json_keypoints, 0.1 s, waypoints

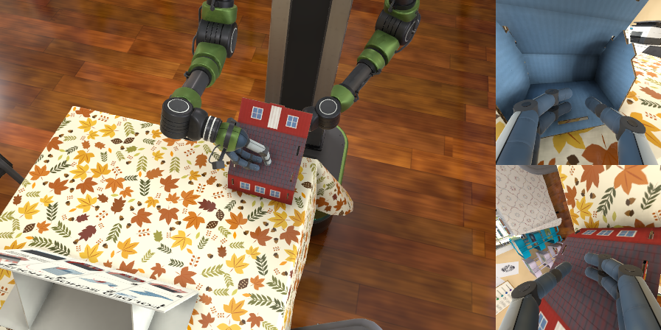R 537 -11 136, -13 67 -73, -16 -74 -65, 19, tips 0 -19 145, 12 18 146, -12 17 146. L 461 -9 23, 92 -29 -26, -31 -95 0, 19, tips 0 19 145, 12 -18 146, -12 -17 146. Base. Camera 1273 120 1113, -59 -13 -80, -25 97 3
{"right": {"points": [553.0, -92.1, 224.0, 540.4, 2.9, 149.1, 534.2, -25.8, 123.9], "thumb": [0.0, -18.6, 145.3], "index": [11.5, 17.6, 146.4], "middle": [-11.5, 16.8, 146.3]}, "left": {"points": [350.4, 26.0, 54.2, 454.7, -27.8, 22.5, 466.6, 9.3, 22.7], "thumb": [0.0, 18.7, 145.2], "index": [11.5, -17.6, 146.1], "middle": [-11.5, -17.0, 146.2]}, "base": [0.0, 0.0, 0.000]}

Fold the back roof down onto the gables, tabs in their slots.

{"right": {"points": [546.3, -91.2, 219.9, 533.6, 4.1, 145.4, 527.1, -25.2, 119.6], "thumb": [0.0, -18.9, 145.4], "index": [11.5, 18.0, 146.5], "middle": [-11.5, 18.2, 147.0]}, "left": {"points": [349.7, 26.9, 48.8, 453.2, -27.5, 15.4, 465.4, 10.2, 15.2], "thumb": [0.0, 19.2, 145.1], "index": [11.5, -18.2, 146.0], "middle": [-11.5, -19.6, 147.8]}, "base": [-0.1, -0.6, 0.000]}
